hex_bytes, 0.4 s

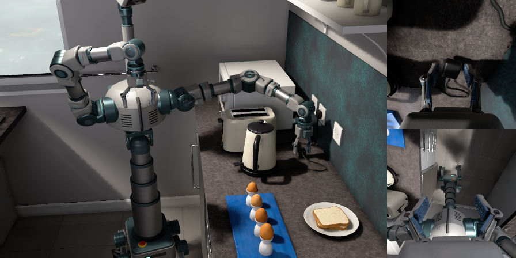R -230 603 1429, 0 100 0, -96 0 -29, 96. L 494 992 1712, 0 100 -1, 98 0 19, 56. Base. Camera 1028, -2 45 89, 100 4 0

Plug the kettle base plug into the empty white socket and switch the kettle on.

80080080080080080000080E7EE7E482D59C8DB6AE800800800
